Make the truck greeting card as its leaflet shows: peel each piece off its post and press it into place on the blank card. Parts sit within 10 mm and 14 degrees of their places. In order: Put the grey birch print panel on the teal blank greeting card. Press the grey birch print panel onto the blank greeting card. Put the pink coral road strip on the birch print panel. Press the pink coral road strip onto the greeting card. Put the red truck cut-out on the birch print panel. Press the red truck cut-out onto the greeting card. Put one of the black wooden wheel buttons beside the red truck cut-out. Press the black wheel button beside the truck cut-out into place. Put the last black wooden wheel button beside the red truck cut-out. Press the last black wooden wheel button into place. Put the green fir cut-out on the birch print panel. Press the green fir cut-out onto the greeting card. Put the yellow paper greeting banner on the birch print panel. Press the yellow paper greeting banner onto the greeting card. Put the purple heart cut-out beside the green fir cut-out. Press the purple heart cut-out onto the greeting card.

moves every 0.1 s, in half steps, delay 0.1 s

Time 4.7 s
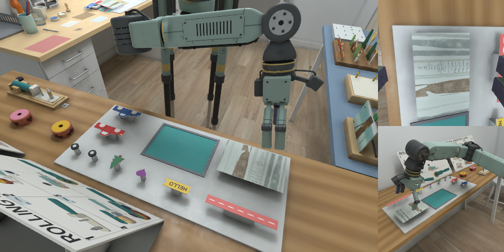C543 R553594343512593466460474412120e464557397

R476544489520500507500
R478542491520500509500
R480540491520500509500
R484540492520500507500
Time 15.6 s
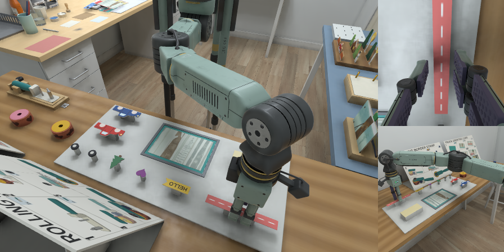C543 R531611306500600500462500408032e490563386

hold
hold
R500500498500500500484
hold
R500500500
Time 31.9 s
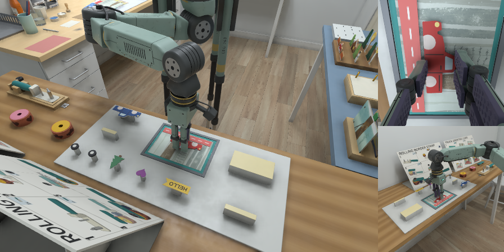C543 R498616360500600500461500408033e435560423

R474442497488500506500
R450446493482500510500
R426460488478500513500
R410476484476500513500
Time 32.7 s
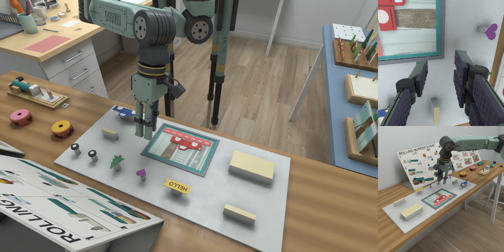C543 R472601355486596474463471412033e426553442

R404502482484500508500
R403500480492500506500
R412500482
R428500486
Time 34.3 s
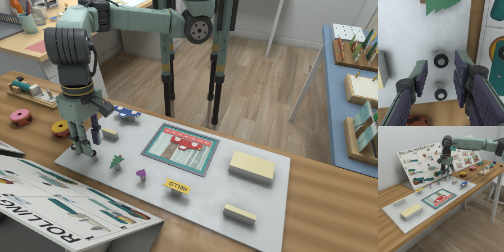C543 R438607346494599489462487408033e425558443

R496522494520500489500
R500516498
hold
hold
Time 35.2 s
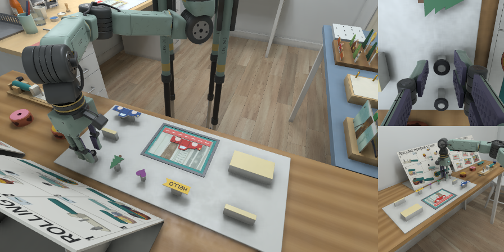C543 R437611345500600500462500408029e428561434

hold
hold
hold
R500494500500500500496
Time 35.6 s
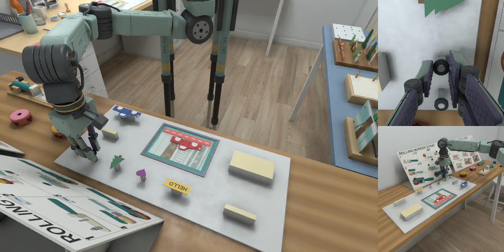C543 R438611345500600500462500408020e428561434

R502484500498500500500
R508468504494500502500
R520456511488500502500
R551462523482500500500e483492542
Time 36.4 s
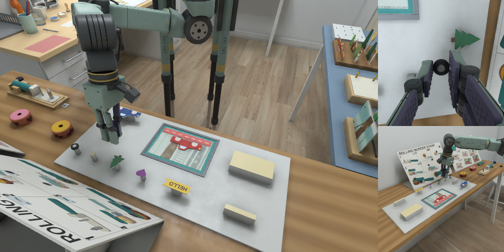C543 R455602353496598480462480410020e424558446

R593514540476500501500
R593514538480500501500
R593514538486500500500
R589512534494500500500
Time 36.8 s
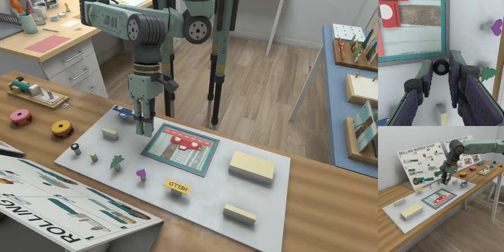C543 R476605361495593464462464415020e422559453

R585512532
R573510526
R551506521
R528502511
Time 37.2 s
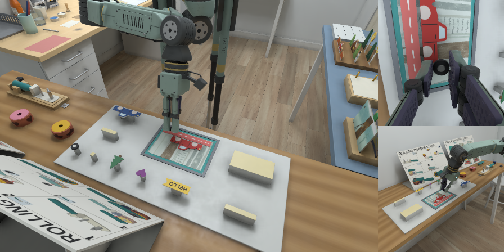C543 R492607367494592462462463415020e424556447

hold
hold
hold
R498510496514500498500
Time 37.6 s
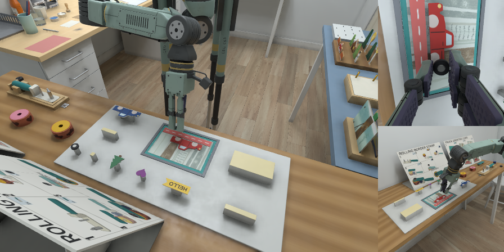C543 R495608368495592462462463415020e425555444

R498520492528500495500
R500526490536500495500
R500524492534500497500
R500522492534500497500
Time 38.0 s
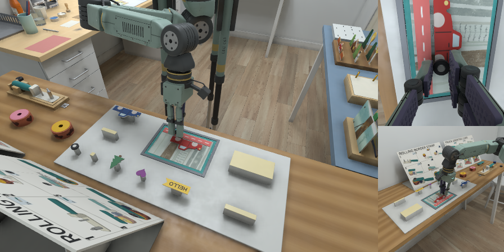C543 R494612367498598482461482410020e427556438

R498522494532500497500
R500520496520500497500
R500516498
R500510500
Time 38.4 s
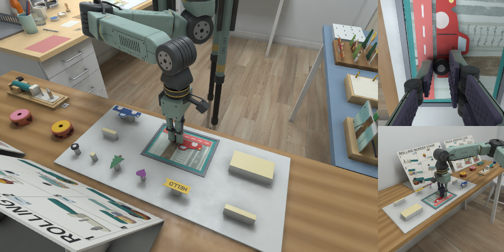C543 R494616365500600500461500408020e431558430

R500504500500500500510
R500500500500500500506
hold
hold
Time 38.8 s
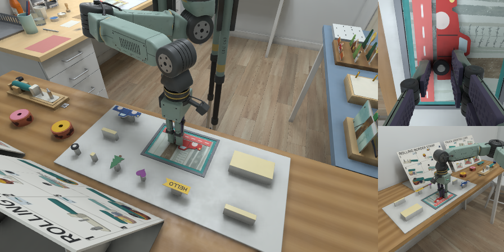C543 R494617366500600500461500408026e431559430

hold
R500492500
R500486500
R500486500
R500490500500500500483
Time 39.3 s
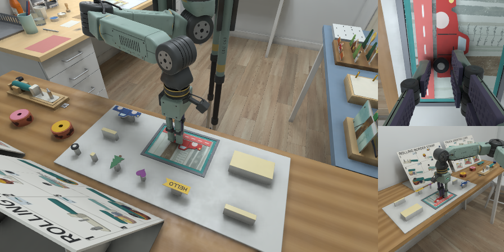C543 R494615365500600500461500408026e431558430

R500498500
R500504500
R500508500
R500510500
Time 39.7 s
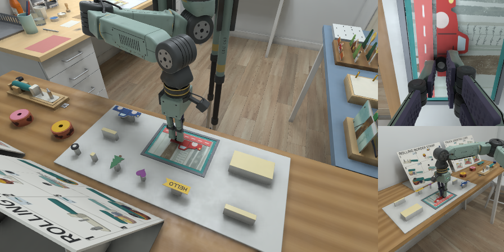C543 R494615365500600500461500408009e431557430

R500510500
R500508500
hold
hold
R500500500
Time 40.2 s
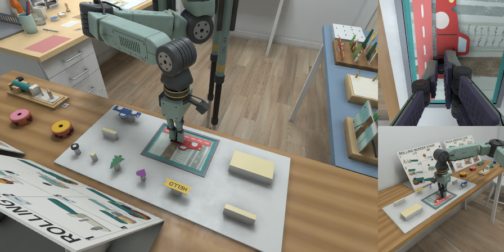C543 R494616365500600500461500408007e431558430

R500496500
R500500500
R500504500
R500506500
hold
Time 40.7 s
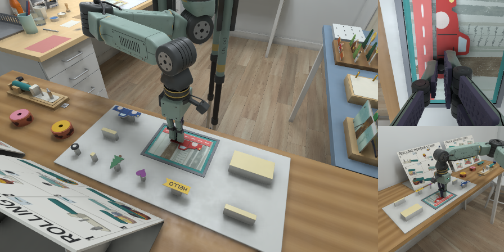C543 R494616365500600500461500408007e431558430

hold
R500500500500500500506
R500494500
R500482500
R498470500500500500520
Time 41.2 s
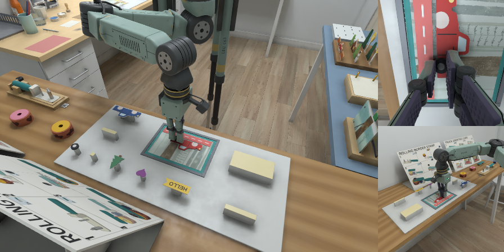C543 R494615365500600500461500408013e431558430

R488454498494500504500
R472442495488500508500
R448448493484500510500
R426462490480500515500
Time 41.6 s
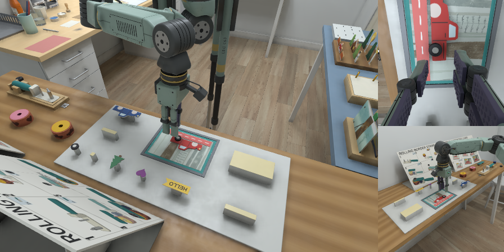C543 R490605365496600494461493408033e431553433

R412478486478500515500
R408490486476500517500e474506563
R406498486476500517500
R408500486478500515500
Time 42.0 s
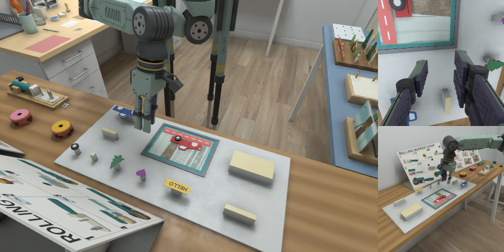C543 R471601362485596478463474411033e426551445

R408502486482500512500
R408502484486500510500
R406500484492500506500
R404500484
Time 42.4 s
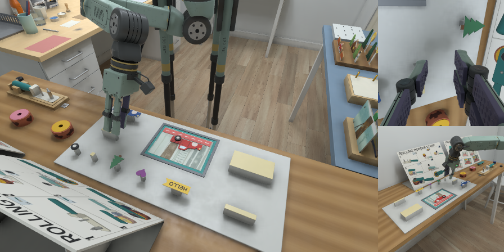C543 R451601359477592467466461415033e422554457

R408500484
R414500484
R426500486
R448500491
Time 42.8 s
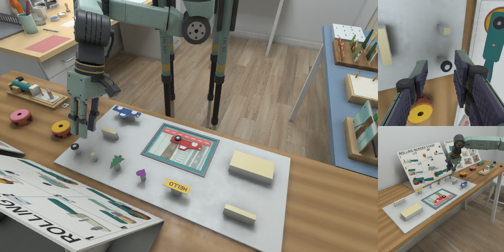C543 R431601356477591467466460415033e420557462

R472500495
hold
hold
hold
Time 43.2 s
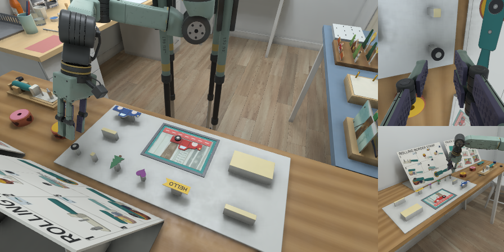C543 R426601355477591466466460415033e420558463

hold
R496510494512500492500
R492522486526500483500
R494526484531500479500
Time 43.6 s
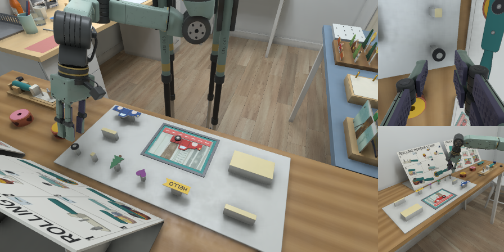C543 R425603354481594472465467413033e420558461

R494526486531500479500
R494526490531500479500
R496526492530500481500
R498520494518500488500
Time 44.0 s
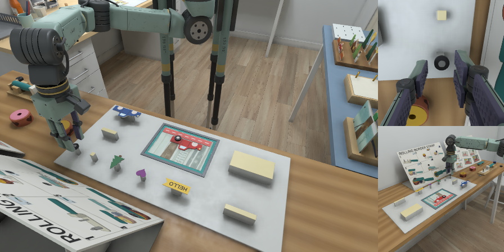C543 R424609352497600495462494408033e424559446

R498514498
R498508502
hold
hold
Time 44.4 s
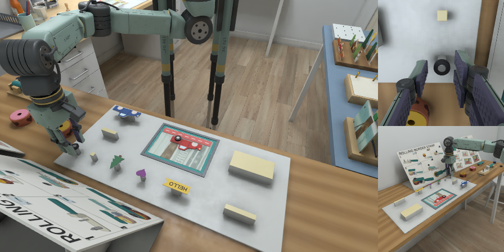C543 R424611351500600500461500408033e425561441

R500500498500500500483
hold
hold
hold
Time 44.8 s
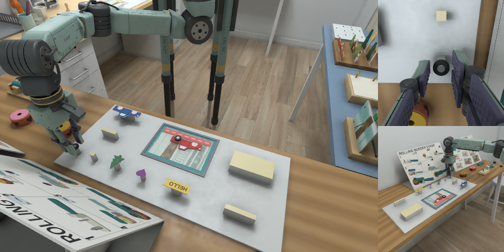C543 R424611351500600500461500408023e425561440

hold
hold
R500498500500500500495
R500492500
R502484502498500500500
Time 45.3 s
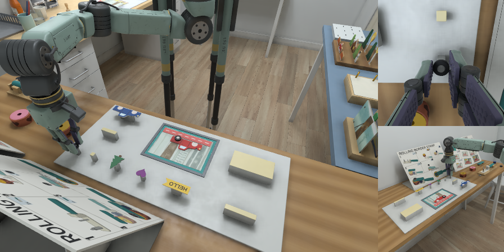C543 R424611351500600500461500408020e425561440

R510468504494500500500
R524456505488500500500
R554460509482500500500
R580476514478500501500
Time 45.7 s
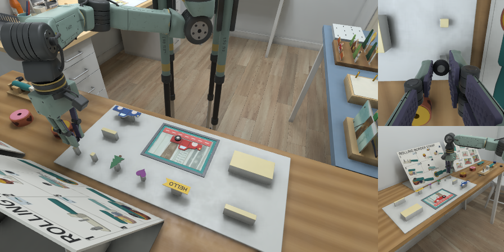C543 R428604352500600493461494408020e425558444

R594492516476500499500
R598504515474500497500e483524544
R600510515474500497500
R602510517476500499500
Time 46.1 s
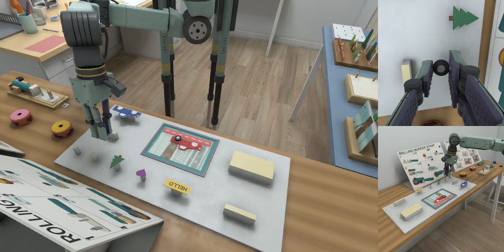C543 R448602355499597475461477411020e421559454

R602510517480500499500
R600510515484500498500
R600510513
R600510511
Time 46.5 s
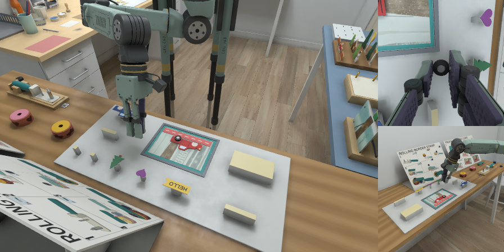C543 R470604358499592462461464415020e420561457

R600510511
R598510511
R598508513
R592508512
